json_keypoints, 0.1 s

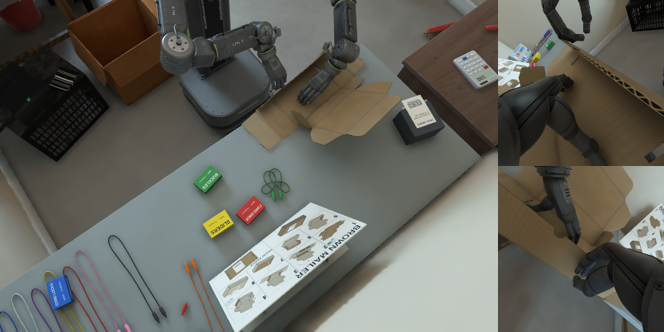R 474 -68 834, 1 0 -100, 100 2 1, 5, tips 14 34 101, 18 50 103, 3 54 104, -10 56 102, -23 57 91. L 567 40 778, 0 -2 -100, -3 100 -2, 81, tips 13 32 88, 17 -110 90, 4 -111 90, -11 -111 87, -26 -105 69. Base. Camera 981 -598 1939, -26 21 -94, 60 80 1
{"right": {"points": [473.6, -67.1, 953.8, 462.0, -67.9, 833.7, 487.0, -67.5, 833.9], "thumb": [14.0, 34.2, 100.5], "index": [17.6, 50.0, 103.0], "middle": [3.1, 53.5, 103.5], "ring": [-10.2, 55.8, 102.4], "little": [-23.1, 57.2, 91.4]}, "left": {"points": [566.6, 41.6, 898.0, 565.4, 90.1, 777.2, 568.0, -10.5, 778.7], "thumb": [12.9, 31.6, 88.5], "index": [17.4, -109.6, 89.6], "middle": [3.7, -111.3, 90.5], "ring": [-10.7, -111.0, 87.4], "little": [-26.3, -105.4, 69.2]}, "base": [0.0, 0.0, 0.000]}

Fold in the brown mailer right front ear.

{"right": {"points": [473.5, -62.6, 953.7, 463.6, -63.3, 833.7, 483.6, -63.0, 833.7], "thumb": [14.0, 38.6, 100.0], "index": [17.7, 47.3, 102.8], "middle": [3.0, 50.5, 103.5], "ring": [-10.2, 55.2, 102.4], "little": [-23.0, 56.5, 91.4]}, "left": {"points": [566.1, 40.1, 893.7, 564.8, 90.3, 773.7, 566.7, -10.3, 773.8], "thumb": [12.9, 31.1, 88.6], "index": [17.9, -110.4, 89.8], "middle": [5.2, -108.1, 92.9], "ring": [-10.6, -110.6, 87.2]}, "base": [-0.1, -0.1, 0.000]}
